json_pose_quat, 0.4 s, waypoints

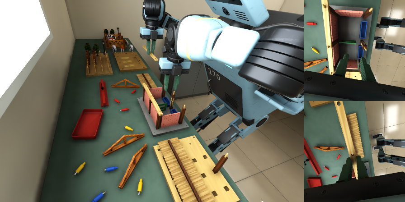R 401 -262 1010, -1 1 -100, -100 0 1, 13. L 403 22 960, 0 1 -100, -99 17 0, 30. Base. Camera 664 473 1281, -29 -73 -62, -94 32 7
{"right": {"position": [0.401, -0.262, 1.010], "rotation": [0.001, -0.708, 0.706, 0.004], "gripper": 0.013}, "left": {"position": [0.403, 0.022, 0.960], "rotation": [0.002, -0.646, 0.764, 0.002], "gripper": 0.030}, "base": [0.000, 0.000, 0.000]}

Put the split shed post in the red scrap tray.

{"right": {"position": [0.405, -0.296, 1.016], "rotation": [-0.001, -0.708, 0.706, 0.002], "gripper": 0.009}, "left": {"position": [0.371, 0.005, 0.955], "rotation": [-0.001, -0.707, 0.707, 0.004]}}
